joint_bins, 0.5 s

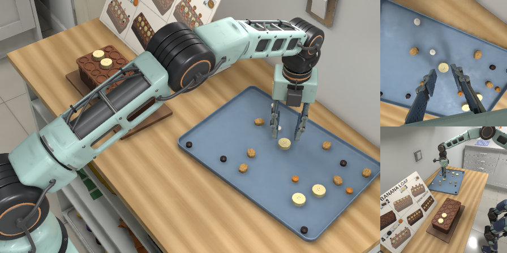R joints 5 61 11 55 -11 64 -40, 691 3 59, 0 0 -100, 71 -70 1, 41. Torso joints 403. Base. Camera -61 -625 1066, 41 56 -72, 81 -59 0

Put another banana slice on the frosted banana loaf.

128 134 127 129 127 120 128 76 128 128 128 128
